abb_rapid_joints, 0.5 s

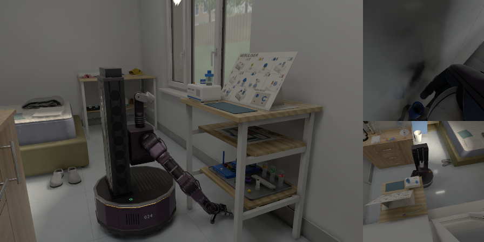R joints 35 41 -87 56 83 21 -105, 542 -278 23, 87 -35 -35, 22 91 -35, 21, tips 13 16 104, 12 63 106, 5 36 63, -8 34 56, -18 33 50. Torso joints 33. Base. Camera -342 -1459 1024, 41 88 -25, 91 -42 -1
MoveAbsJ [34.9,41.0,-86.6,56.1,82.7,20.6,-104.8], vmax, fine, tool0;
g_MoveTo 21.2;
Set_thumb [12.7,16.0,104.5];
Set_index [12.3,63.1,105.7];
Set_middle [5.3,36.5,62.6];
Set_ring [-8.2,34.0,55.7];
Set_little [-18.1,33.0,50.0];
Set_torso [33.4];
Set_base [0.0,0.0,0.0];

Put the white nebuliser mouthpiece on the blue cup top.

MoveAbsJ [36.4,39.7,-88.6,53.0,79.8,20.9,-100.1], vmax, fine, tool0;
g_MoveTo 11.9;
Set_thumb [12.6,22.0,104.5];
Set_index [12.3,56.1,105.7];
Set_middle [5.2,36.5,62.7];
Set_ring [-8.2,34.0,55.8];
Set_little [-17.9,33.0,50.5];
